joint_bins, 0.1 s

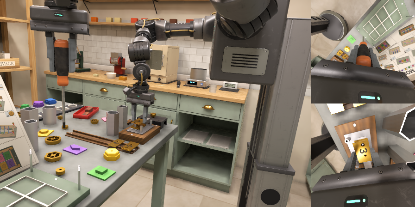R joints 87 6 -114 110 -68 -11 -66, 401 -59 75, 0 0 -100, 98 -20 0, 41. L joints 133 52 -129 113 -77 22 77, 460 400 329, 0 0 -100, 93 37 0, 29. Torso joints 880. Base. Camera 149 869 388, 19 -95 -24, -97 -21 7

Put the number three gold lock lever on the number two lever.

128 128 128 128 128 127 128 73 128 128 128 128 128 128 128 0 128 128 128 128
